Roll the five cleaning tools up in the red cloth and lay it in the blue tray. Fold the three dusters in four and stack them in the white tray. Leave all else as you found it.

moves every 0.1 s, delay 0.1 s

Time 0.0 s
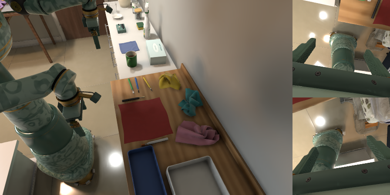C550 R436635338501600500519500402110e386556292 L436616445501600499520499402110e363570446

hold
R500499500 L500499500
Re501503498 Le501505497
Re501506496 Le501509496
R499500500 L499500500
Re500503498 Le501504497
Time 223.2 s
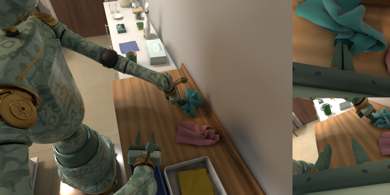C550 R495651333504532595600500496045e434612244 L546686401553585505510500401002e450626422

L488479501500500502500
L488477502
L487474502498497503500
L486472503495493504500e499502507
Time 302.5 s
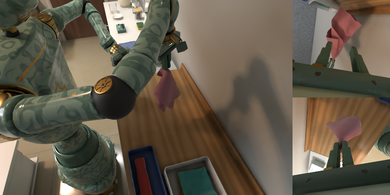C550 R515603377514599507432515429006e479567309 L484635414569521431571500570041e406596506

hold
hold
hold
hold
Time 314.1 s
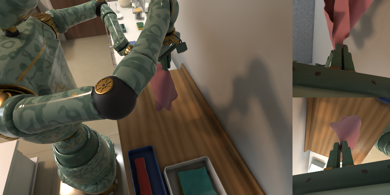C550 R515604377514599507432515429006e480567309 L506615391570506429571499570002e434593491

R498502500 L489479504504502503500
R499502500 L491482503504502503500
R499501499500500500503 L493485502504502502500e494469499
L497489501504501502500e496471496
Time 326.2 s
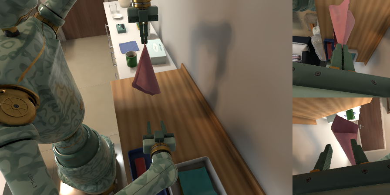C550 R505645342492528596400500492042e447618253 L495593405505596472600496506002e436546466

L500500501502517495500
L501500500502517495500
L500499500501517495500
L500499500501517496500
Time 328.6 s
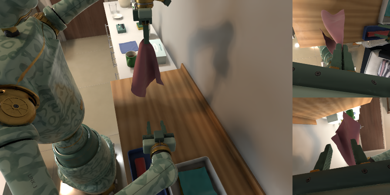C550 R505645342492528596400500492042e447618253 L497593405505597476498477403002e445562467

L500499500501517496500
L501500500501517496500
L501500500502517496500
L500500500502517496500
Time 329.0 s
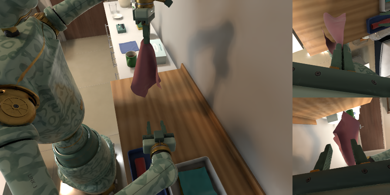C550 R505645342492528596400500492042e447618253 L497593405505597477468480408002e447565467

L500499500501518496500
L500499500501518496500
L500500500501517496500
L500500500501516497500
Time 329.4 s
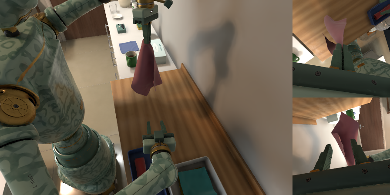C550 R505645342492528596400500492042e447618253 L497593405505597478446484418002e448567466

L500499500501515497500
L500499500501513497500
L500500500501511497500
L500500500501509498500
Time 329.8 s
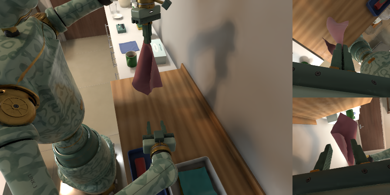C550 R505645342492528596400500492042e447618253 L498593405505597478428488432002e449569465

L500499500501507499500e503505497
L499499500500505499500
hold
hold
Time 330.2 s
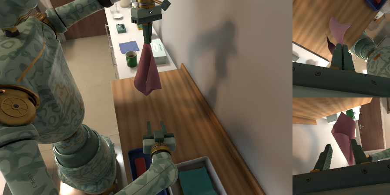C550 R505645342492528596400500492042e447618253 L498593405505598478420491441002e450571465

hold
hold
hold
L500499500500501500500
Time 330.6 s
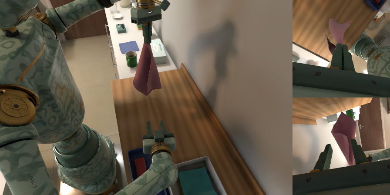C550 R505645342492528596400500492042e447618253 L498593405505598478420491441002e450571465

hold
L499500500
hold
hold
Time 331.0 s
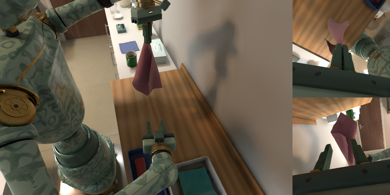C550 R505645342492528596400500492042e447618253 L498594405504598478419491442002e450571465

hold
hold
hold
hold
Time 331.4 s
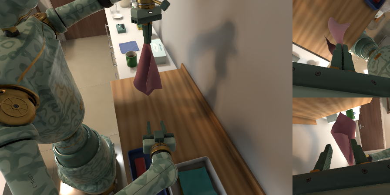C550 R505645342492528596400500492042e447618253 L498594406504598478419491442002e450571465

hold
hold
hold
hold
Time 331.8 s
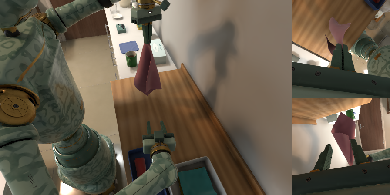C550 R505645342492528596400500492042e447618253 L498594406504598478419491441002e450571465

hold
hold
hold
hold
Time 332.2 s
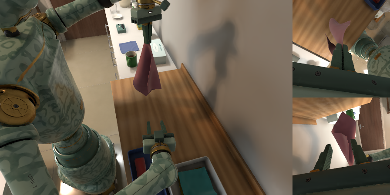C550 R505645342492528596400500492042e447618253 L498594406505598478419491441002e450571465

hold
hold
hold
hold
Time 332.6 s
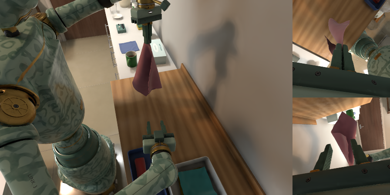C550 R505645342492528596400500492042e447618253 L498594406504598478419491441002e450571465

hold
hold
hold
hold
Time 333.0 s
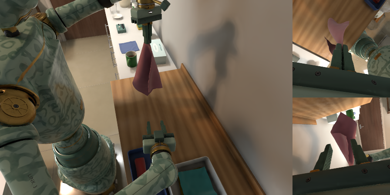C550 R505645342492528596400500492042e447618253 L498594406504598478419491442002e450571465

hold
hold
hold
hold
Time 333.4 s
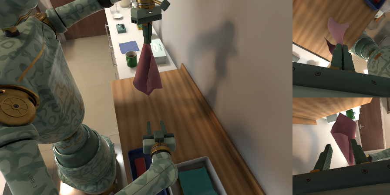C550 R505645342492528596400500492042e447618253 L498594406504598478419491442002e450571465

hold
hold
hold
hold
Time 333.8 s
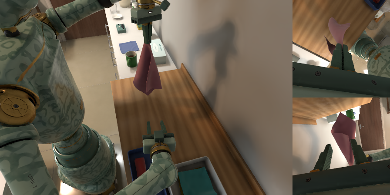C550 R505645342492528596400500492042e447618253 L498594406504598478419491441002e450571465

hold
hold
hold
hold
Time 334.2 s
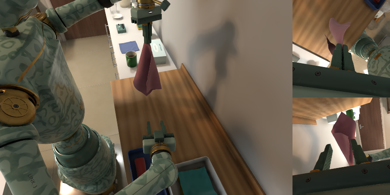C550 R505645342492528596400500492042e447618253 L498594406504598478419491442002e450571465

hold
hold
hold
hold
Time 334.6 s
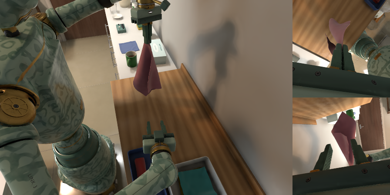C550 R505645342492528596400500492042e447618253 L498594406504598478419491441002e450571465

hold
hold
hold
hold
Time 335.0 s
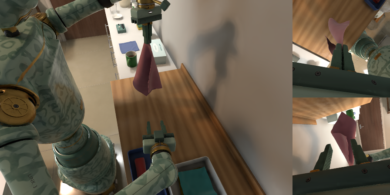C550 R505645342492528596400500492042e447618253 L498594406504598478419491442002e450571465

hold
hold
R497500505501502499497
R495500510503504499500
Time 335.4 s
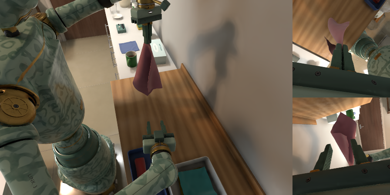C550 R505645342492528596400500492042e447618253 L498594406504598478419491441002e450571465

R493499513504506499500e490510498
R492499515505507499500e487515499
R491499518506508499500e486517500
R490499522506510499500e486519502
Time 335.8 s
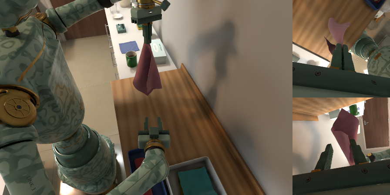C550 R502645348501523597400501500039e443622253 L498594406504598478419491442002e450571465

R490499525507511499500e484523504
R491499527508512498500e484528509
R493499529508512498500e487527512
R495498529508512498500
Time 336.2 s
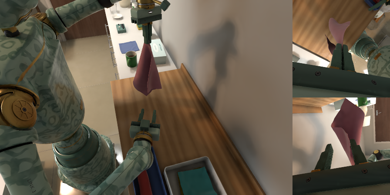C550 R498645358517513598401503517039e437632255 L498594406504598478419491441002e450571465

R496499527508511499500
R497500525507510499500
R498499521506509499500
R499499518505508499500
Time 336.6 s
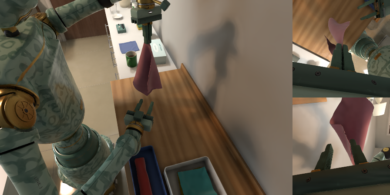C550 R497644370533501594406502533039e434641262 L498594406504598478419491442002e450571465

R499500516504506499500
R500499512503505499500
R500500506
L500499500
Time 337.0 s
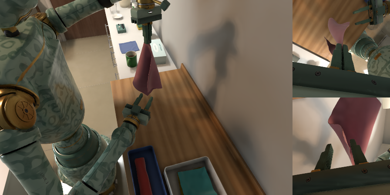C550 R497644378543494590410501543039e433647268 L498594406504598478419491442002e450571465

hold
hold
hold
hold
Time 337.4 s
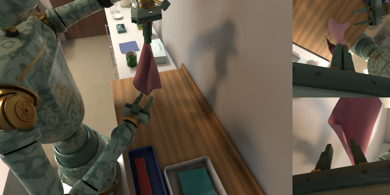C550 R497644378543494590410501543039e433647268 L498593406504598478419491441002e450571465

hold
hold
hold
hold
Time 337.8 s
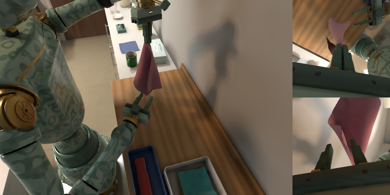C550 R497644378543494590410501543039e433647268 L498593406505598478419491442002e450571465

hold
hold
R500499504500500500497
R502498508
